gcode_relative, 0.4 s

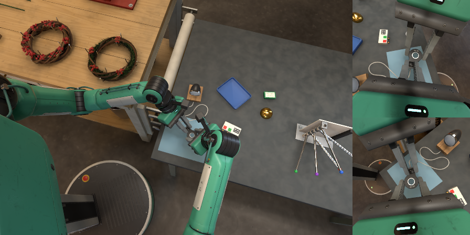R 568 72 1000, -22 46 -86, 91 42 -1, 38. L 556 110 1000, 35 -55 -76, -85 -53 -1, 14. Camera 428 -118 1850, 12 31 -94, 94 -35 0

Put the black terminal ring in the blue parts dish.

T1 G91 G1 X0.5 Y0.4 Z0.1 A0.1 B0.1 C0.0 S62.5
T2 G91 G1 X0.2 Y-1.1 Z-0.2 A0.0 B0.0 C0.0 S7.7
